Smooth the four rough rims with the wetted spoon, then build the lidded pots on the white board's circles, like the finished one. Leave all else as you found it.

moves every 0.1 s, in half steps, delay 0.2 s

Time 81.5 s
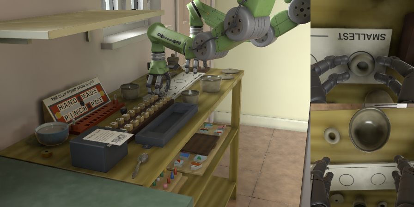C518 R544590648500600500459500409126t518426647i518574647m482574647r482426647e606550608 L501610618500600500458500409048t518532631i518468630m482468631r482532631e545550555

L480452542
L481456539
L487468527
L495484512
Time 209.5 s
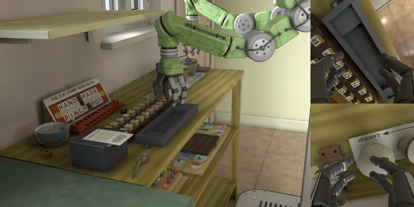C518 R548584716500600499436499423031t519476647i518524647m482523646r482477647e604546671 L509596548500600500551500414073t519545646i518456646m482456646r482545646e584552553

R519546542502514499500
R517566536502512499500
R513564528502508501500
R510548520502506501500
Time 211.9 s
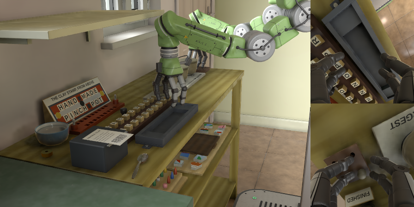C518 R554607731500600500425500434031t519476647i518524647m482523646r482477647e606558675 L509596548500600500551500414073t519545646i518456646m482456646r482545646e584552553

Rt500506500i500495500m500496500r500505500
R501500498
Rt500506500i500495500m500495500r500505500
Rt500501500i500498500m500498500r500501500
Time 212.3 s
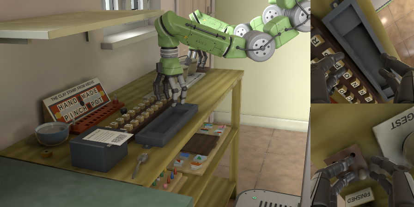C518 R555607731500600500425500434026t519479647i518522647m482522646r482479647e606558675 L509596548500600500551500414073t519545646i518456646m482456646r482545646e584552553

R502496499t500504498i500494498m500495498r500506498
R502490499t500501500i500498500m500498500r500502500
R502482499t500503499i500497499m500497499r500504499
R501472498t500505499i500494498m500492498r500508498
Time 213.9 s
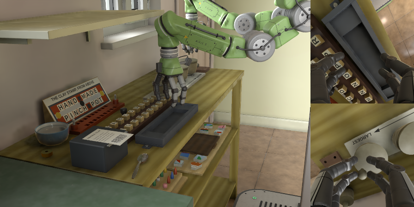C518 R542580701500600501425501434016t519484647i518516646m482517647r482483647e603546662 L509596548500600500551500414073t519545646i518456646m482456646r482545646e584552553

R461506399
R462508403
R470508423r500504499
R480506448
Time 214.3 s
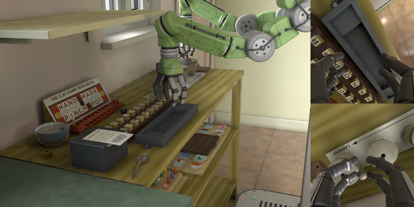C518 R534581680500600501425501434016t519484647i518516646m482517647r482483647e601547655 L509596548500600500551500414073t519545646i518456646m482456646r482545646e584552553

R490502474m500497499
R499500490
R504498499498500501500
hold
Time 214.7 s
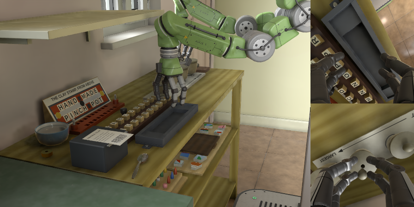C518 R529582670500600501425501434016t519484647i518516646m482517647r482483647e599548653 L509596548500600500551500414073t519545646i518456646m482456646r482545646e584552553

Rm500496498
hold
Rr500504498
hold
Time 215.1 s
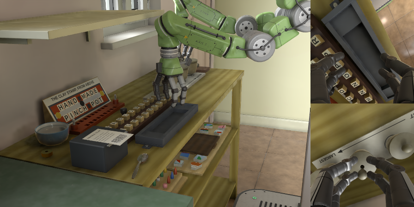C518 R530582670500600500425500434016t519484647i518516646m482517647r482483647e599548653 L509596548500600500551500414073t519545646i518456646m482456646r482545646e584552553

Rm500496499r500505498
R501506502
R501516504
R501522504r500505499e502514501
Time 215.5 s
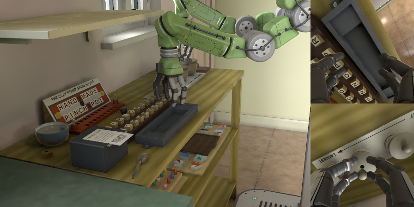C518 R530582670500600500425500434016t519484647i518516646m482517646r482483646e599548653 L509596548500600500551500414073t519545646i518456646m482456646r482545646e584552553

R501522502m500495499e504508501
R502518501e504506499
R502514499e504506499
R502510499e502504499
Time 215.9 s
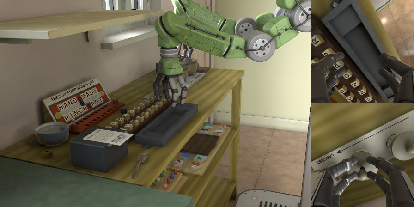C518 R529587671500600500425500434016t519484647i518516646m482517647r482484647e600550653 L509596548500600500551500414073t519545646i518456646m482456646r482545646e584552553

R502508499e502502499
R502504501e502500499
hold
Rm500495499
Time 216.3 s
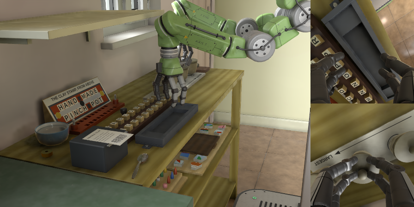C518 R529589671500600500425500434016t519484647i518516646m482517647r482483647e600550653 L509596548500600500551500414073t519545646i518456646m482456646r482545646e584552553

hold
Rt500499500i500501501m500496499r500504499
R502502501t500493500i500507500m500502499r500498499
R502504501t500493500i500507500m500504499r500496499
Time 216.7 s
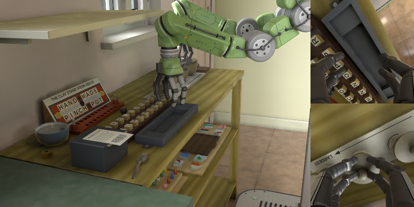C518 R529589671500600500425500434016t519484647i518516646m482516647r482483647e600550653 L509596548500600500551500414073t519545646i518456646m482456646r482545646e584552553

Rm500505499r500495499
Rt500498500m500505500r500495500e502492499 Le500502500
R502498499m500504501r500496501
R502496499
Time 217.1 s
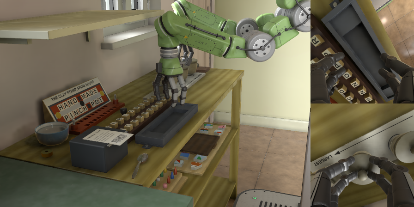C518 R529590671500600500425500434029t519477647i518522646m482519646r482480646e600551653 L509596548500600500551500414073t519545646i518456646m482456646r482545646e584552553

R502494499
R502492499
R502482499
R502470499
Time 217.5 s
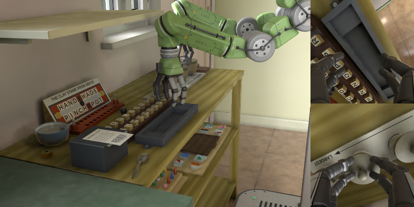C518 R529589671500600500425500434031t519477647i518523646m482523646r482477646e601549653 L509596548500600500551500414073t519545646i518456646m482456646r482545646e584552553

R504464505
R509466514
R516472533
R525484555
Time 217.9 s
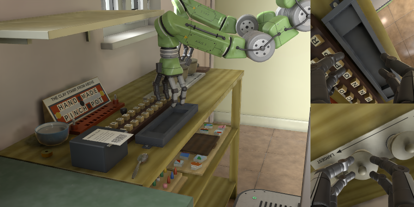C518 R529584671500600500425500434031t519477647i518523646m482523646r482477647e600546653 L509596548500600500551500414073t519545646i518456646m482456646r482545646e584552553

R534496577
R540500590
R544502597
R545506599
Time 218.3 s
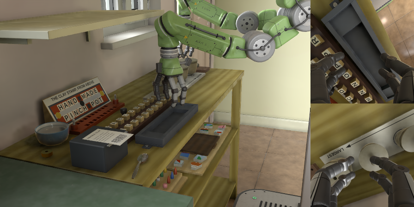C518 R534581682500600500425500434031t519477647i518523646m482523646r482477647e602543656 L509596548500600500551500414073t519545646i518456646m482456646r482545646e584552553

R545508599
R543508600
R543512598
R542518596
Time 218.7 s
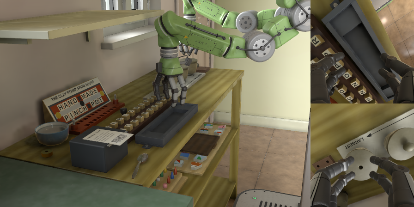C518 R544582705500600499425499434031t519477647i518523646m482523646r482477647e605543665 L509596548500600500551500414073t519545646i518456647m482456646r482545646e584552553

R541528594
R540540590
R538550584
R535556579
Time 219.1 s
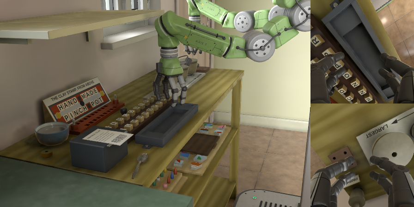C518 R552587725500600499425500434031t519477647i518523646m482523646r482477647e605545674 L509596548500600500551500414073t519545646i518456646m482456646r482545646e584552553

R528550563
R520536544
R513520523
hold
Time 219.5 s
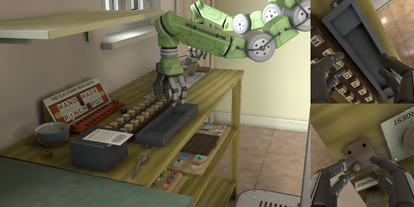C518 R558597739500600499425499434031t519477647i518523646m482523646r482477647e606547681 L509596548500600500551500414073t519545646i518456646m482456646r482545646e584552553

hold
hold
R499512498
R499526498
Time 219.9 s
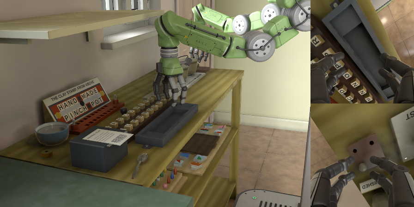C518 R560600742500600500425500434031t519477647i518523646m482523646r482477647e606548682 L509596548500600500551500414073t519545646i518456646m482456646r482545646e584552553

R501530496
R501526498
R501520498
R501510498
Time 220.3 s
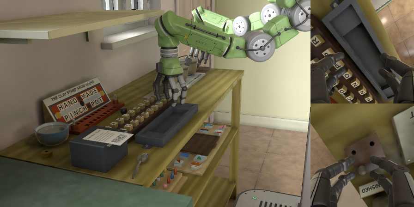C518 R559605742500600500425500434031t519477647i518523646m482523646r482477647e606551681 L509596548500600500551500414073t519545646i518456646m482456646r482545646e584552553

hold
R502500499
hold
hold
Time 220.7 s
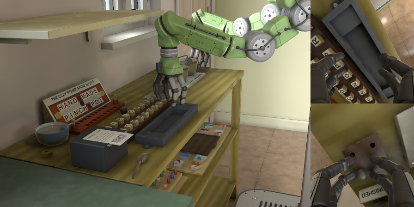C518 R559607742500600500425500434031t519477647i518523646m482523646r482477647e607551681 L509596548500600500551500414073t519545646i518456646m482456646r482545646e584552553

Rt500503500i500498500m500498500r500503500
R501500498t500505500i500495500m500495500r500505500
Rt500505500
Rt500504500i500495500m500495500r500505500
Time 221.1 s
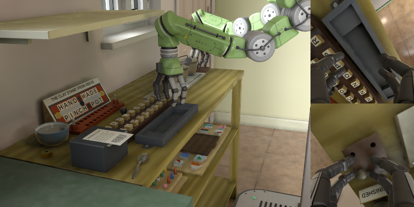C518 R559607742500600500425500434028t519478647i518523646m482522646r482478647e607551681 L509596548500600500551500414073t519545646i518456646m482456646r482545646e584552553

R502494499t500502499i500497499m500497499r500503499
R502490499t500506498i500492498m500492498r500508498
R502482499t500501500i500499500m500499500r500501500
R501474498t500503499i500496499m500494498r500506498
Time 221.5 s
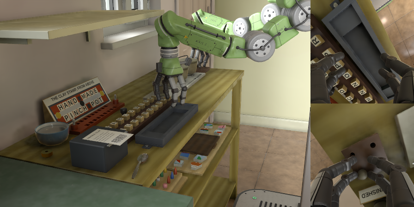C518 R559607742500600500425500434018t519483646i518517646m482517646r482482646e607551681 L509596548500600500551500414073t519545646i518456646m482456646r482545646e584552553

R496464487t500505498i500493497m500489496r500511496
R490454474t500498501i500502501m500499500r500501500
R482446453
R476440434
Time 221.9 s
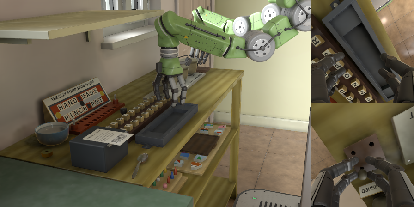C518 R559601741500600500425500434006t519488644i518511644m482516646r482484646e606549680 L509596548500600500551500414073t519545646i518456646m482456646r482545646e584552553

R470438421m500499500
R468442418r500502500
R467448414m500498500
R465456412
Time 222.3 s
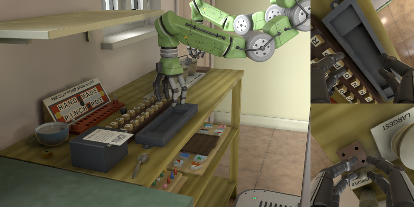C518 R554591729500600501425500434016t519484647i518516646m482517647r482483647e606547675 L509596548500600500551500414073t519545646i518456646m482456646r482545646e584552553

R464468411r500503500
R465480412
R474490429m500497499r500503499
R483496451
